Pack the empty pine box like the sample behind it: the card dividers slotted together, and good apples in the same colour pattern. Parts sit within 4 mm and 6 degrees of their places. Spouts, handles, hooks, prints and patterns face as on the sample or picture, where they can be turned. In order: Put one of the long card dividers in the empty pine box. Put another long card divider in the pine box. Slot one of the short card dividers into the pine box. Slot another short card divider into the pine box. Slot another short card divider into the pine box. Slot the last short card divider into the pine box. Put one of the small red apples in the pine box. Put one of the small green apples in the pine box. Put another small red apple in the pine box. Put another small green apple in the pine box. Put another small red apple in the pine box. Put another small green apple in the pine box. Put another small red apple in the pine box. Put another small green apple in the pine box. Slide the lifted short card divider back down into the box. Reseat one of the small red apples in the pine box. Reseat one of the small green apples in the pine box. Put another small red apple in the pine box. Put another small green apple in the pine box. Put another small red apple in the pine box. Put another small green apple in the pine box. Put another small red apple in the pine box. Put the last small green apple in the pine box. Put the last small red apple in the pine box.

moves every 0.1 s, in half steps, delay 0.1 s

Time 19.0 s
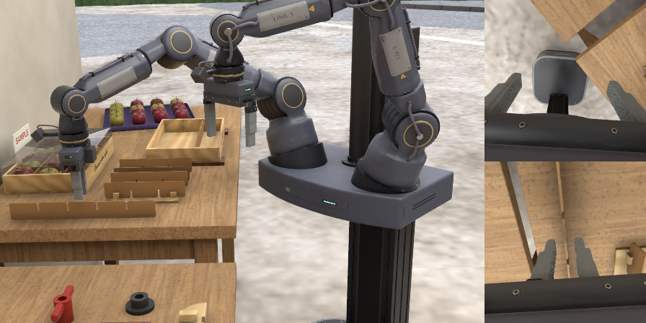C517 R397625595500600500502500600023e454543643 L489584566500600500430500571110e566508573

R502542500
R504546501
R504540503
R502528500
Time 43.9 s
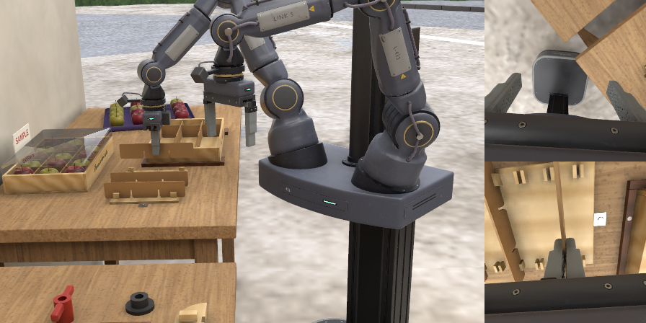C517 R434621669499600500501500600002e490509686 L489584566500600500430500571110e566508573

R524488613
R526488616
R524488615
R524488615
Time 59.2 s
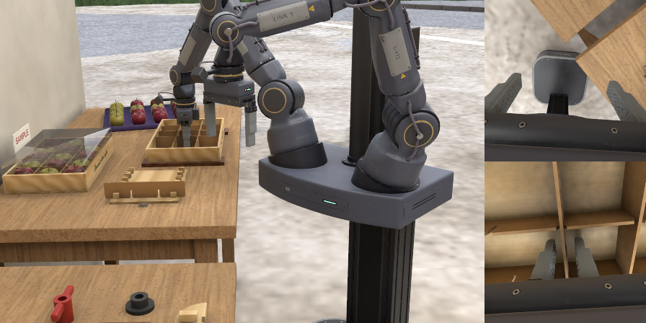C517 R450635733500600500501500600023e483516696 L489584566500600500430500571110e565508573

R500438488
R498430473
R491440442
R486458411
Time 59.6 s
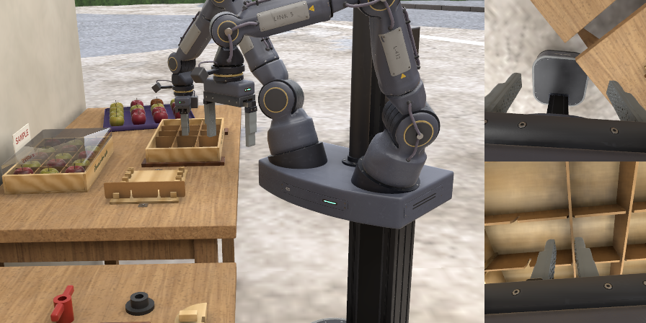C517 R449623729500600500501500600023e490511692 L489584566500600500430500571110e565508573

R484476388
R483488384
R483494382
R481496381
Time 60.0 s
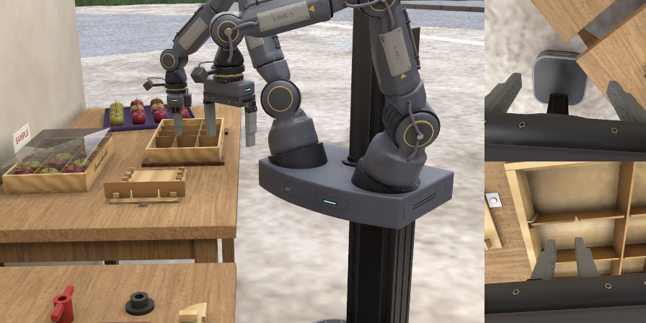C517 R446619710500600500501500600023e498506689 L489584566500600500430500571110e565508573

R483496382
R483498382
R484496384
R484496384
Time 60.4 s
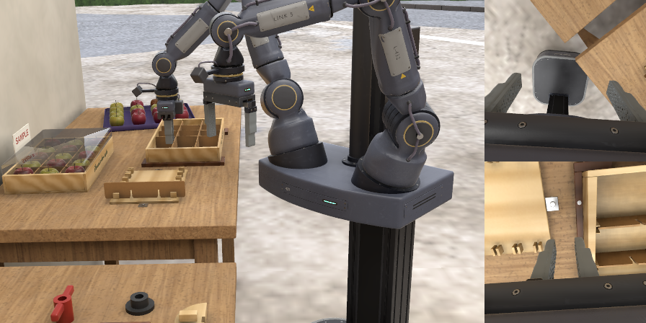C517 R441618683500600500501500600023e498506688 L489584566500600500430500571110e565508573

R483496382
R481496381
R481496381
R483496382
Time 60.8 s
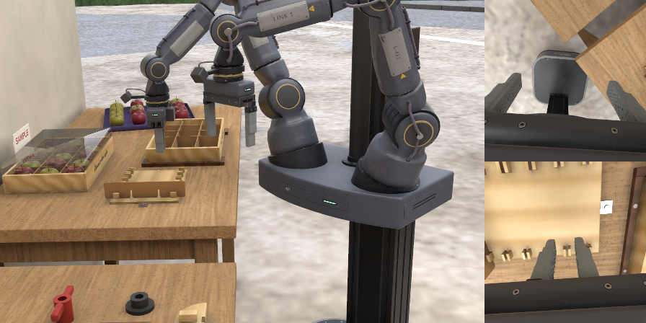C517 R438618662500600500501500600023e492507684 L489584566500600500430500571110e565508573

R483498382
R482498386
R485504394
R487510407
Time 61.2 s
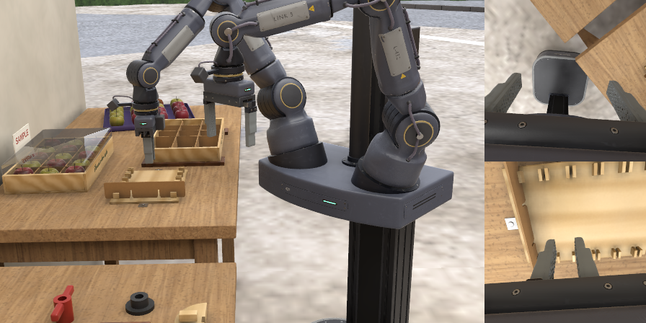C517 R433618636500600500501500600023e482511676 L489584566500600500430500571110e566508573

R492520428
R495526457
R499520482
hold
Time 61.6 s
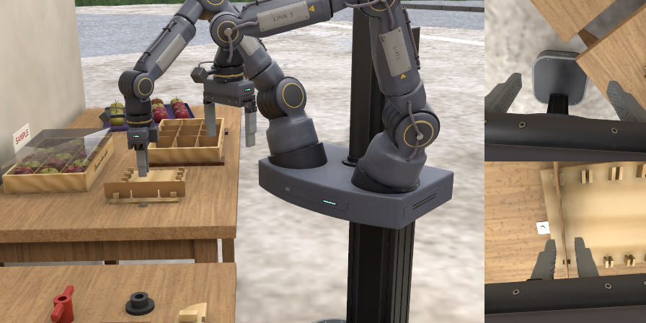C517 R431622622500600500501500600023e475515667 L489584566500600500430500571110e566508573

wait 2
R502498500
hold
R502510500e490508500
R500526500
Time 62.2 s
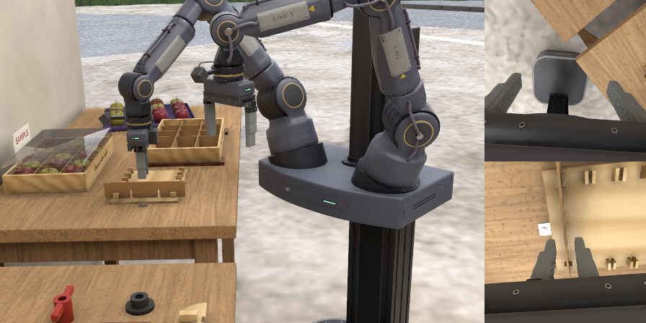C517 R431623622500600500501500600023e475515666 L489584566500600500430500571110e566508573

R500540500
R500546500
R502542500
R502532500
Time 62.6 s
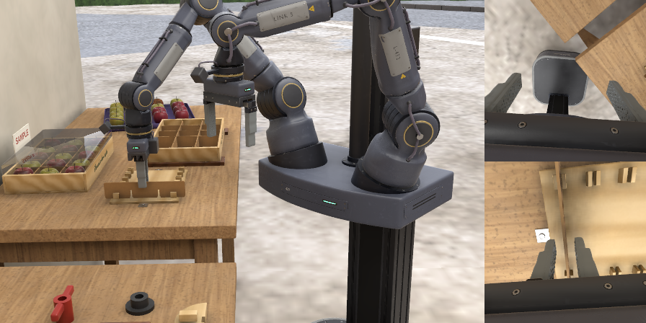C517 R431630622500600500501500600023e471519664 L489584566500600500430500571110e566508573

R504516501
hold
hold
R502498500500500502477
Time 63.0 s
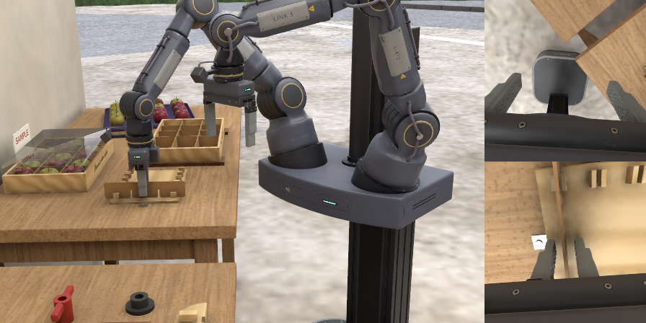C517 R431635622500600500501500600023e469520663 L489584566500600500430500571110e566508573

hold
hold
hold
hold
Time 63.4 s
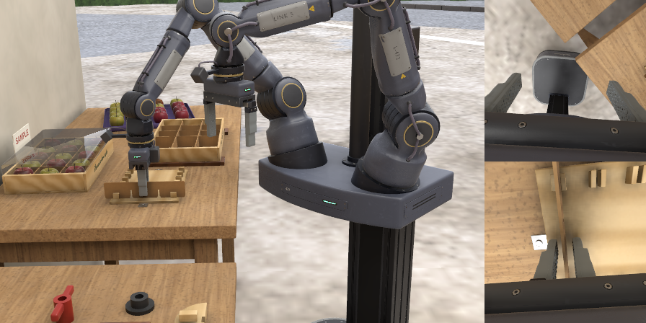C517 R431635622500600500501500600011e469520663 L489584566500600500430500571110e566508573

hold
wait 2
R502476500
R503454505
R508438526
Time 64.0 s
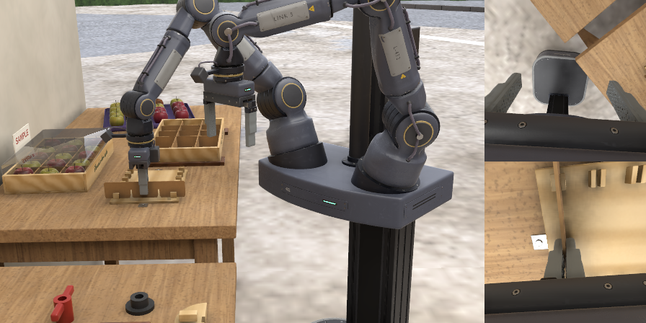C517 R431634622500600500501500600002e469520663 L489584566500600500430500571110e566508573

R515442555
R519452584
R522466601
R525478609
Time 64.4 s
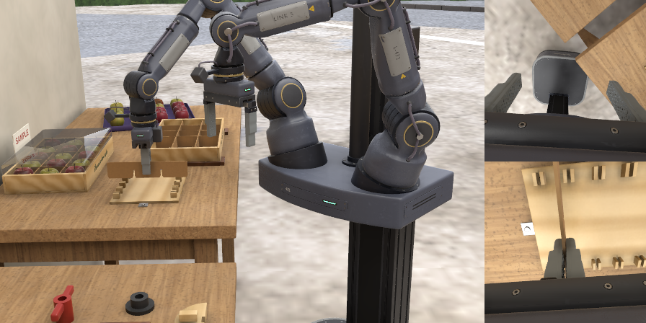C517 R433622632499600499501501600002e478513672 L489584566500600500430500571110e566508573

R524484611
R525488609
R524488611
R525488609
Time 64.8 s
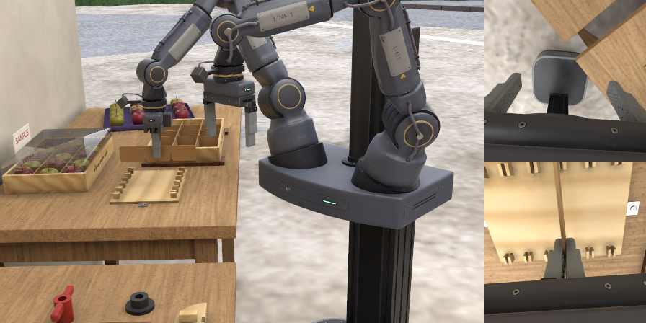C517 R437619652499600499501501600002e489508683 L489584566500600500430500571110e566508573

R527486610
R525486607
R524488611
R524488611
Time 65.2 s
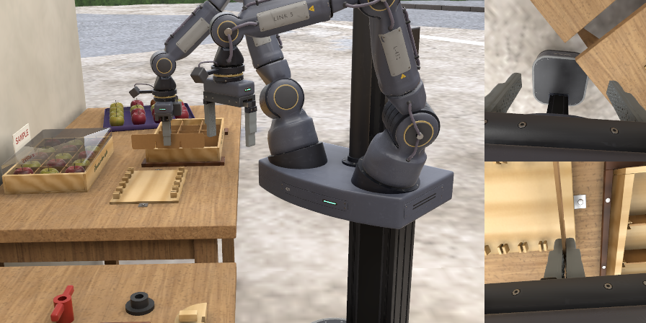C517 R442617677499600499501501600002e500506688 L489584566500600500430500571110e565508573

R525488607
R525490607
R522498599
R520510588
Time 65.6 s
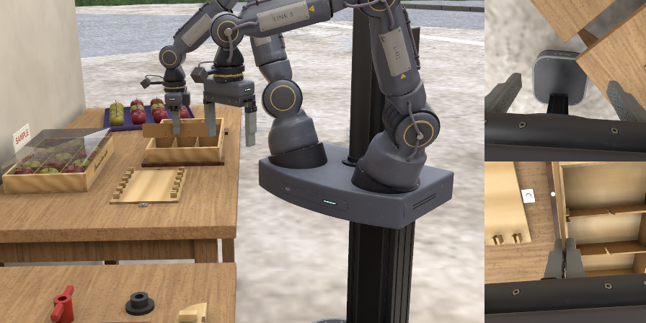C517 R446615699499600499501501600002e505504688 L489584566500600500430500571110e565508573

R518524574
R511532544
R507532521
R505520507
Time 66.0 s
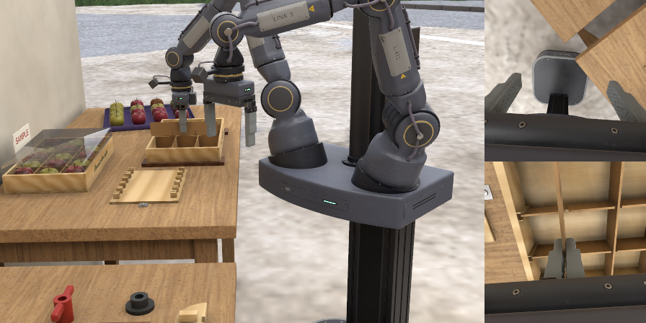C517 R449619714500600499501501600002e500506689 L489584566500600500430500571110e565508573

hold
hold
hold
R500502498
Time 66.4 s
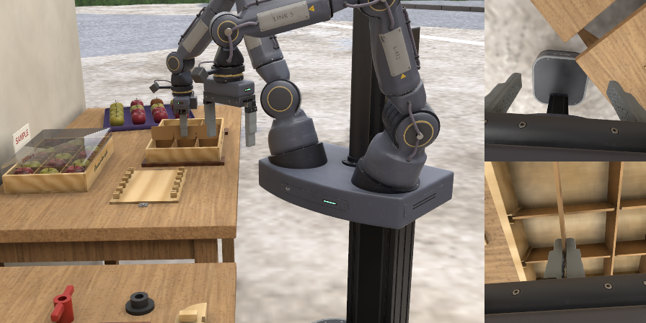C517 R450622715500600500501500600002e497507689 L489584566500600500430500571110e565508573

R500504498
R500506498
R502506498
R504508499
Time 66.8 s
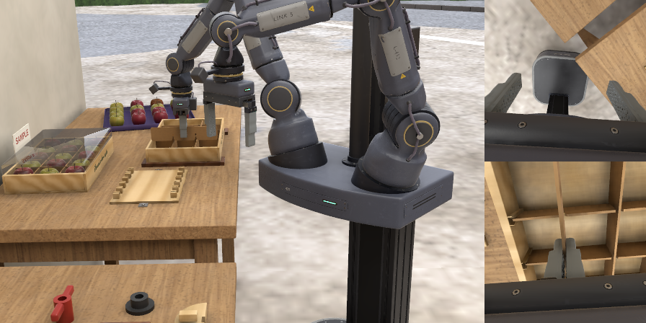C517 R449623715500600500501500600002e496507689 L489584566500600500430500571110e565508573

R504508501
hold
hold
hold
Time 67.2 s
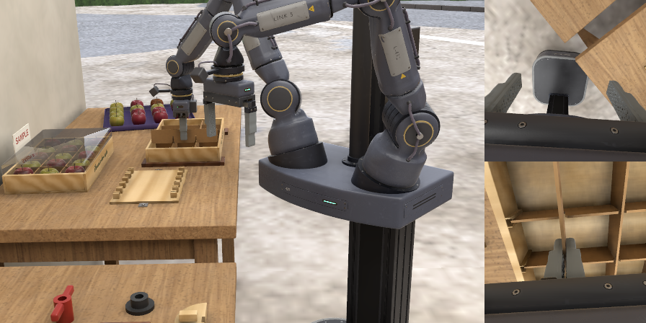C517 R449625715500600500501500600002e495508689 L489584566500600500430500571110e565508573

hold
hold
R502512500
R502524500
R504532499
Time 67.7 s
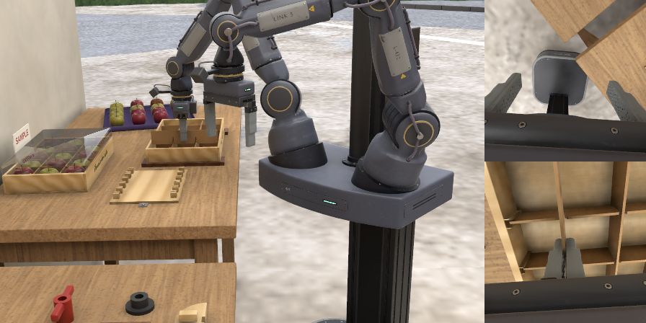C517 R449625715500600500501500600002e494508689 L489584566500600500430500571110e565508573

R504532499
R504534499
R502530498
R502524500
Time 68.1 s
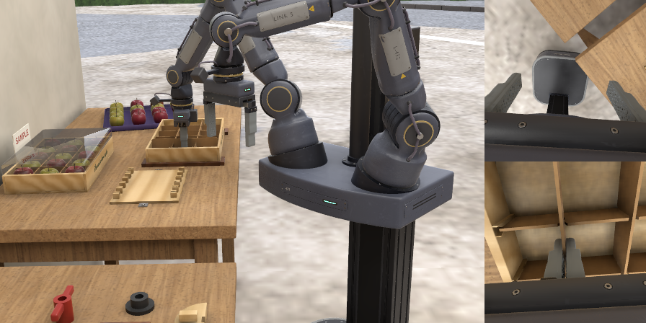C517 R449633715500600500501500600002e489510690 L489584566500600500430500571110e565508573

R502516500
R502508500
hold
hold
R502498500
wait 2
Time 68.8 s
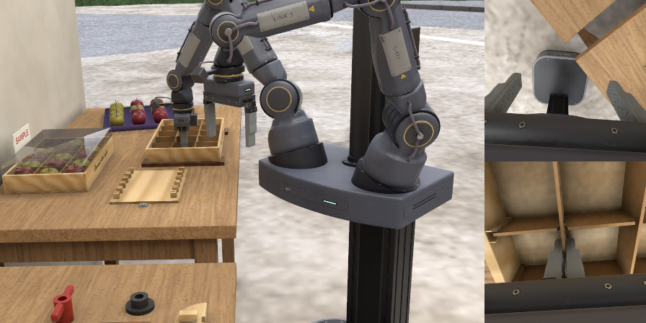C517 R449635715500600500501500600002e486512690 L489585566500600500430500571110e565508573

hold
R502498500500500500521
hold
hold
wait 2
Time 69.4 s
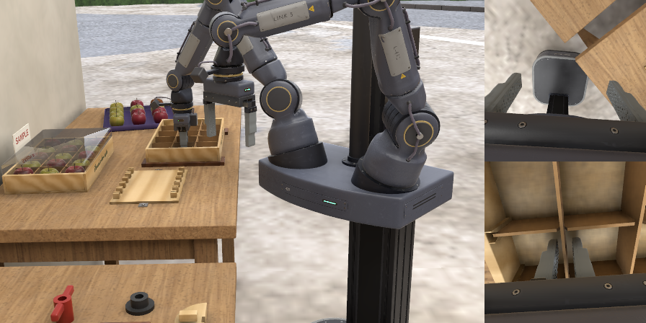C517 R449635715500600500501500600023e486512690 L489584566500600500430500571110e565508573

hold
R504490501
R504472499
R502446498
R502416500
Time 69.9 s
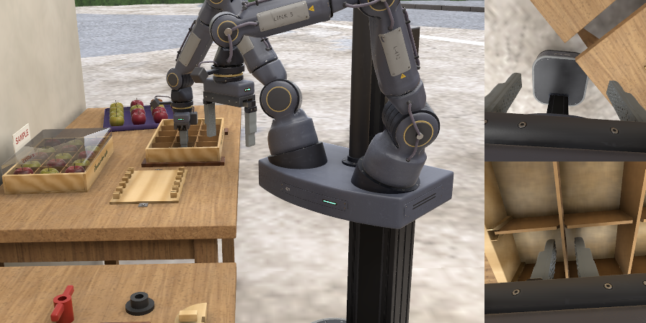C517 R449633715500600500501500600023e488511690 L489584566500600500430500571110e565508573

R502396500
R504396501
R502410500
R502434498
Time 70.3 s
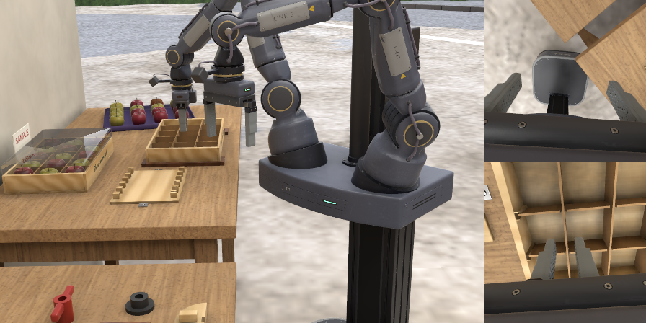C517 R449614715499600500502500600023e503505688 L489584566500600500430500571110e565508573

R502456498500500500500
R502478500
hold
hold
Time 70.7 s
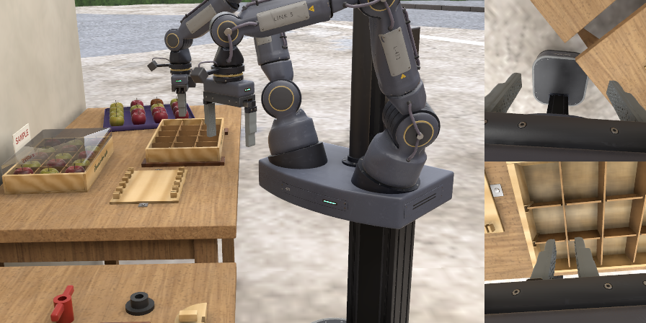C517 R449605715499600500502500600023e510503688 L489584566500600500430500571110e565508573

hold
B499500500
B496498502
B491494505
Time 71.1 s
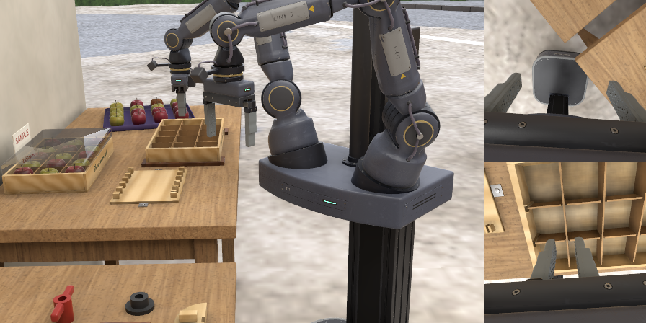C517 R449605715500600500502500600023e510503688 L489584566500600500430500571110e565508573

B485490508
R504500503 B479486510
B474483512
B469480515
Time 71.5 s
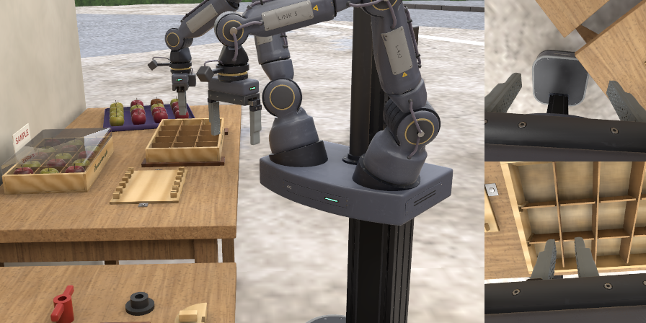C517 R449605719500600500500500600023e510503693 L492584571500600500428500570110e568508579

B463477518
B459473520
B455470522
B451468524
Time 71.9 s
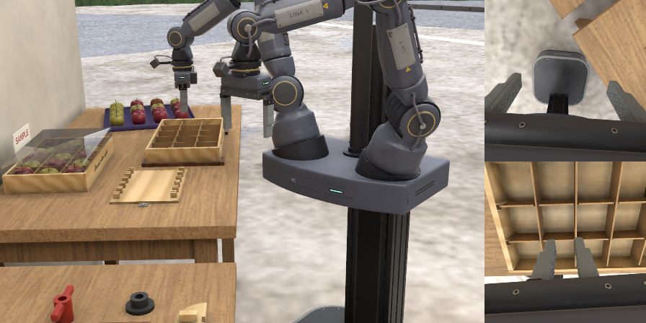C517 R450605729499600500495500600023e512503707 L500584584500600500425500566110e575508596

B447466526
B443463528
B442461529
B438459530
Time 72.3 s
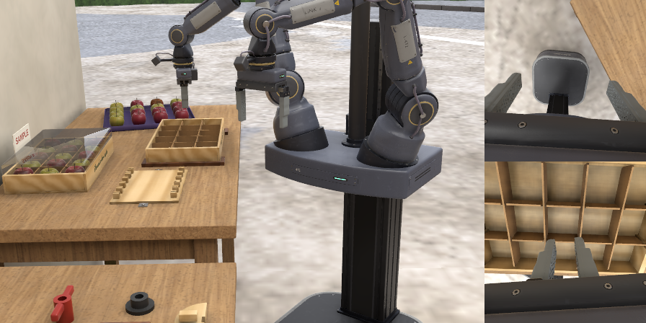C517 R449605745500600500488500599023e512503727 L509584603500600500421500561110e583508621

B438458530
B435457532
B435456532
B435457532
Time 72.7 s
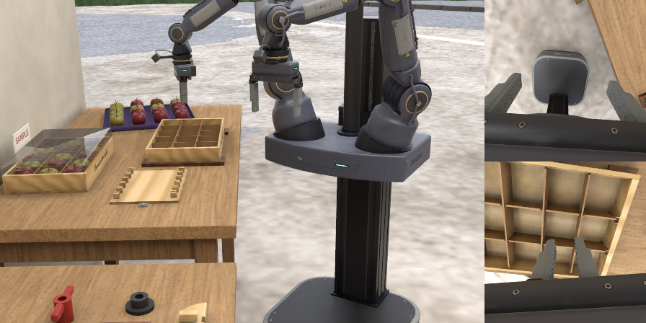C517 R446605764500600500479500598023e510503752 L518584628500600500416500554110e591508652

B435457532
B436458532
B436457531
B440460529
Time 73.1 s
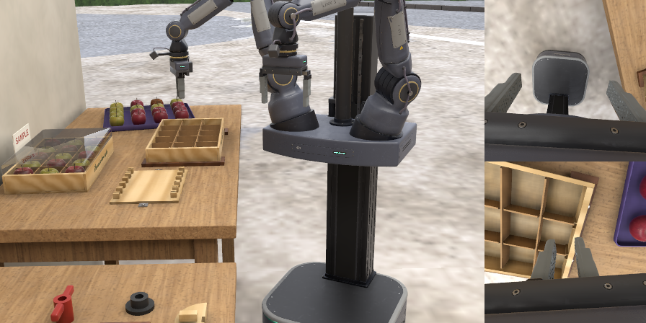C517 R442605781500600500471500596023e507503778 L525585651500600500412500547110e596508686

B442461529
B444463528
B447465526
B450467524
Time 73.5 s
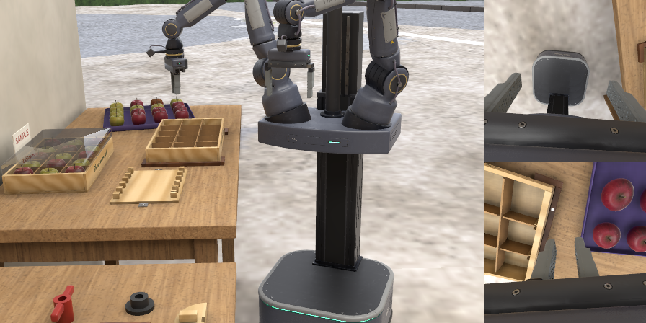C517 R436605799500600500463500593023e501503801 L530584677500600500408500539110e598508716

B453469523
B457472521
B463476518
B468479516
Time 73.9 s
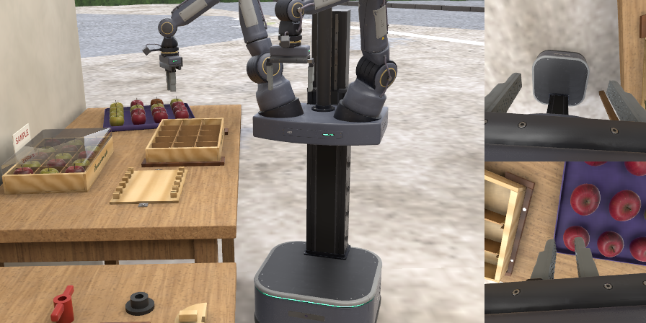C517 R429605815500600500456500590023e495503818 L532584700500600500405500532110e597508741

B472482514
B478486511
B483489508
B489493505
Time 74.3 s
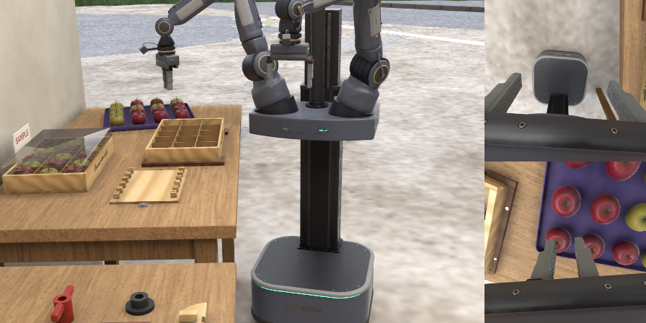C517 R426605822500600500453500588023e491503829 L533584711500600500404500528110e596508755

hold
hold
hold
hold
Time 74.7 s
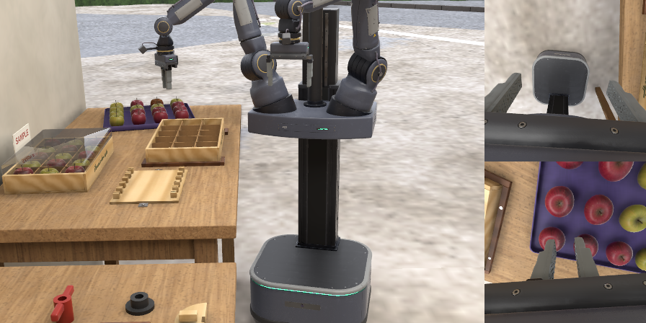C517 R425605825500600500452500588023e490503832 L533584715500600500404500527110e596508759

hold
hold
hold
R491514492500510500540 L526496504
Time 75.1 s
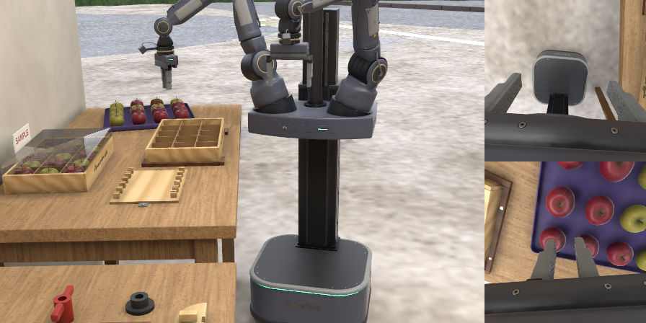C517 R425605824500600500452500588023e490503831 L533584715500600500404500527110e596508759

R477532482500522500540 L553494511
R469548477500534500540 L585492514
R471554479500536500540 L602490519
R482552487500526500540 L612488520
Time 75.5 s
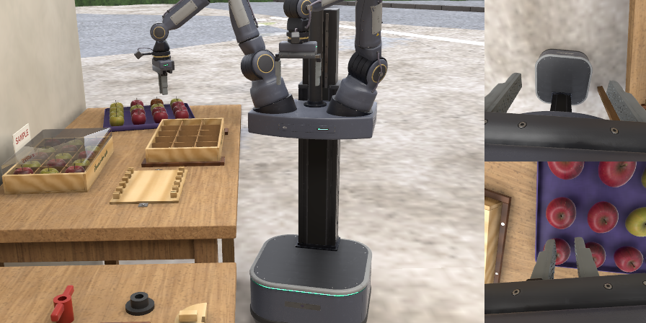C517 R420611821500600500464500593028e483505828 L542584716500600500404500527110e604506762

R491542492 L618488521
R498524498 L618488519
R500508500500500502500 L620488520
L618488521
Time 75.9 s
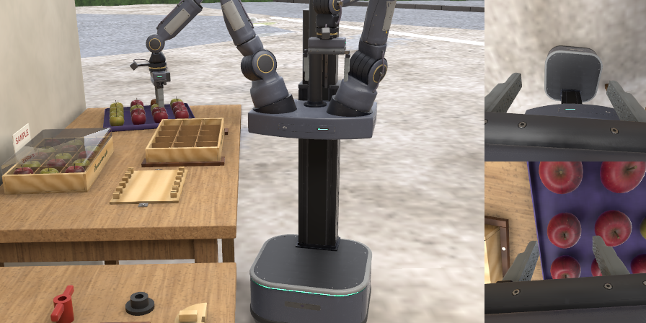C517 R417620819500600500475500597068e475508823 L565582720500600500404500527110e621503772

L616490521
L618488521
L618488519
L618488521
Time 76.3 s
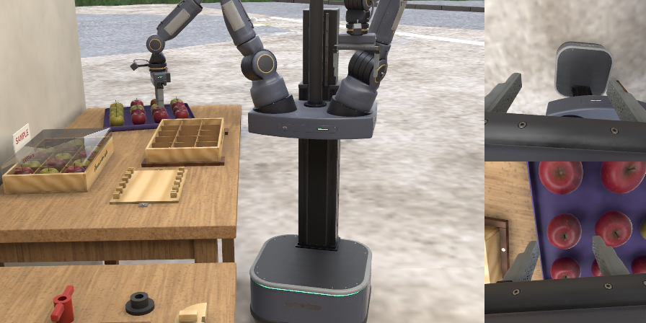C517 R417620819500600500475500597068e475508823 L589579724500600500404500527110e637504784

L616490521
L618488519
L616488519
L614488519
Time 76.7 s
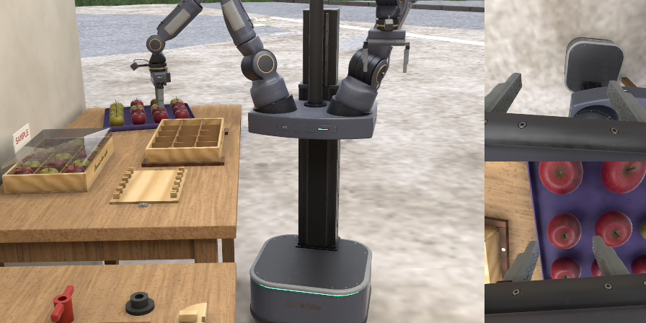C517 R417620819500600500475500597068e475508823 L613577728500600500404500527110e646508798

L616490519
L607498517e518518539
R502500500 L593508515
L565518511
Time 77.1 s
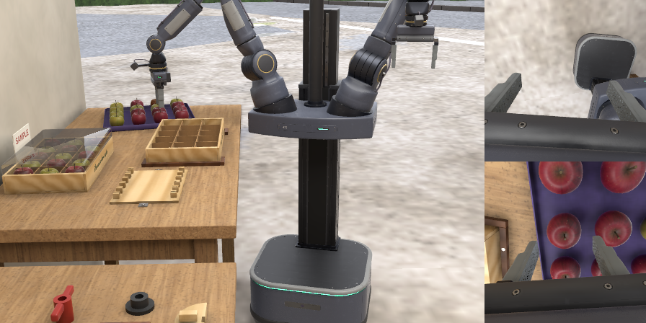C517 R418620819500600500475500597068e475508823 L633575732500600500404500527110e651512809

L539524506
L516520503
hold
hold
